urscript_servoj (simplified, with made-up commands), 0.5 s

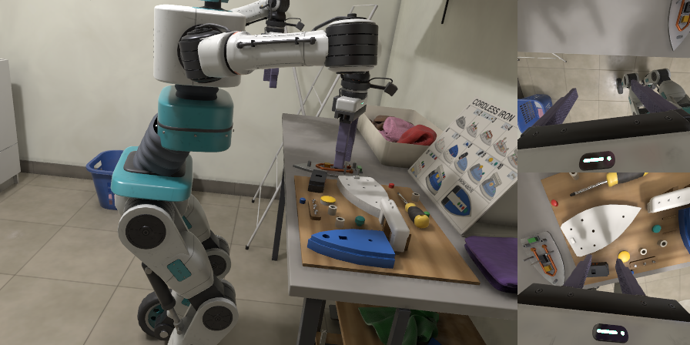R joints 105 41 -104 112 -82 81 -77, 418 -159 107, 1 0 -100, -56 -83 -1, 58. L joints 111 85 -84 129 -71 109 -133, 300 356 211, 0 0 -100, 0 -100 0, 128. Torso joints 303. Base. Camera 24 -1151 451, 16 92 -36, 99 -14 10
right: servoj([1.8267, 0.7214, -1.8156, 1.9591, -1.4317, 1.4220, -1.3444])
right: rq_move(140)
left: servoj([1.9289, 1.4825, -1.4678, 2.2432, -1.2461, 1.9036, -2.3238])
left: rq_move(0)
set_torso([0.303])
set_base([0.000, 0.000, 0.0000])

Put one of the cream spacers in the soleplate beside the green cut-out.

right: servoj([1.8928, 1.1272, -1.8820, 2.1035, -1.4647, 1.4842, -1.3429])
left: servoj([1.9304, 1.4806, -1.4666, 2.2428, -1.2448, 1.9062, -2.3219])
set_base([0.000, 0.000, 0.0001])
